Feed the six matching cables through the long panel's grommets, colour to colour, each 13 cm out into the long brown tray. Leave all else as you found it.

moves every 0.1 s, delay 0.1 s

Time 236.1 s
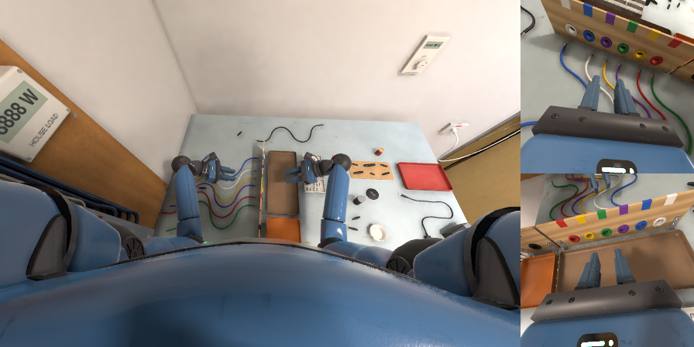C562 R530678337419558505506500600023e560652256 L475684343579560514517500402022e449653257

R482513459500500506500 L524511463501490497500
R481516462500499505500 L523512466501491497500
R483518470500499504500 L518516474500495498500
R486518480 L513520482
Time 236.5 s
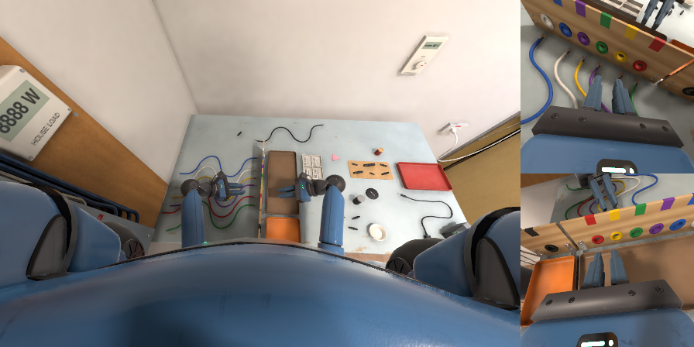C562 R522685321415552504505500600016e556653240 L485690329578558524529500404022e453651237

R492511490500500501500 L508520491
L504517497
L501509499
L500503500
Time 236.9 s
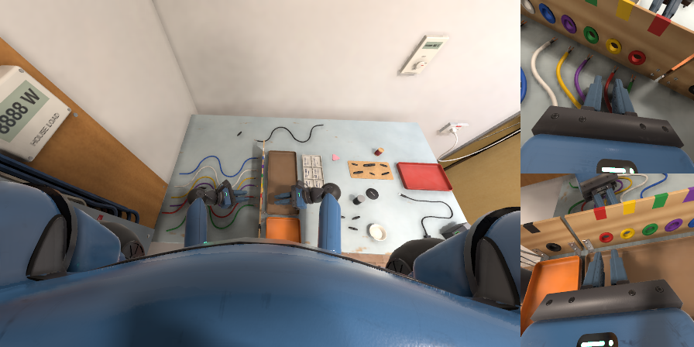C562 R520688318414552504505500600016e556652237 L487697326579557524529500404022e453651234

L500500500
R500500500 L500500500500500500478
hold
hold
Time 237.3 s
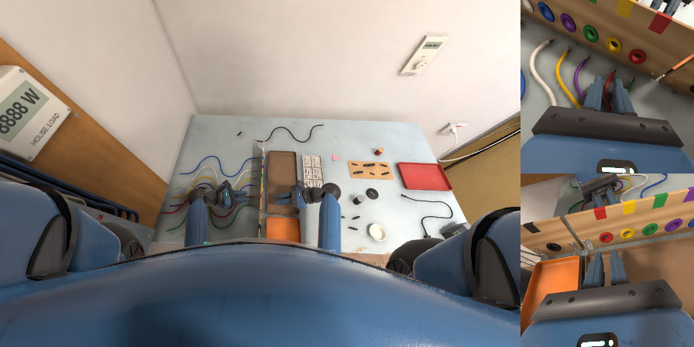C562 R520688318414552504505500600016e556652237 L487697326579557524529500404014e453651234

hold
hold
hold
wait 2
L499489496501499498500
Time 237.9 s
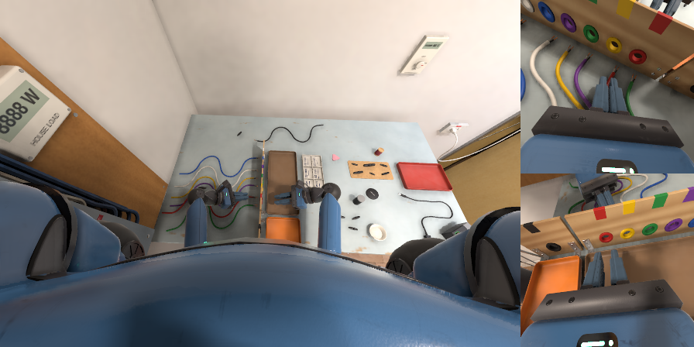C562 R520688318414552504505500600016e556652237 L487697326579557524529500404006e453651234

L497480491502499495500
L494483485502499493500
L493489482502499493500
L495495488
